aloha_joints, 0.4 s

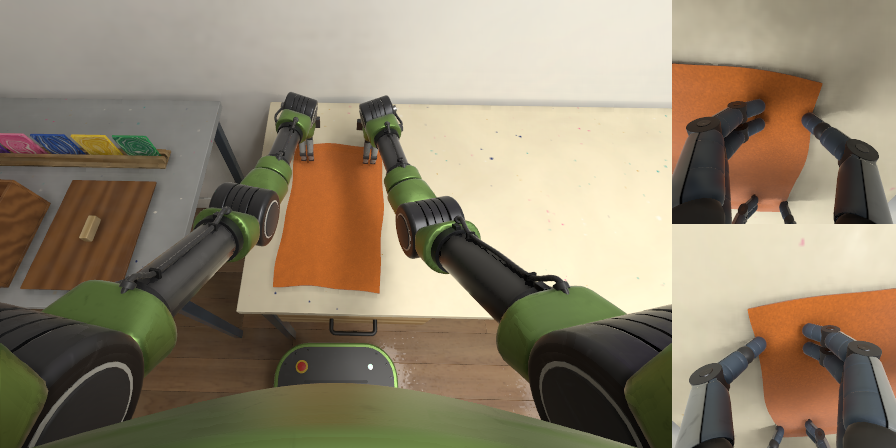R joints -12 40 47 -13 -50 -159, 748 -104 819, -1 0 -100, -100 7 1, 40, tips 0 -29 145, 12 28 146, -12 28 146. L joints -12 44 40 -11 -46 -163, 759 89 819, -1 0 -100, 100 -1 -1, 40, tips 0 28 145, 12 -29 146, -12 -29 146. Torso joints 618. Base. Head 0 63. Camera 95 0 1603, 45 0 -89, 0 -100 0
[-0.213, 0.764, 0.706, -0.185, -0.800, -2.852, 0.32, 0.000, 0.028, 0.145, 0.012, -0.029, 0.146, -0.012, -0.029, 0.146, -0.201, 0.697, 0.828, -0.229, -0.866, -2.782, 0.32, 0.000, -0.029, 0.145, 0.012, 0.028, 0.146, -0.012, 0.028, 0.146, 0.618, 0.000, 0.000, 0.000, 0.001, 1.100]

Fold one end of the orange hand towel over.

[-0.214, 0.763, 0.704, -0.173, -0.833, -2.857, 0.23, 0.000, 0.024, 0.145, 0.012, -0.021, 0.147, -0.012, -0.021, 0.146, -0.201, 0.693, 0.832, -0.213, -0.900, -2.792, 0.23, 0.000, -0.023, 0.145, 0.012, 0.023, 0.146, -0.012, 0.023, 0.146, 0.617, 0.000, 0.000, 0.000, 0.002, 1.100]
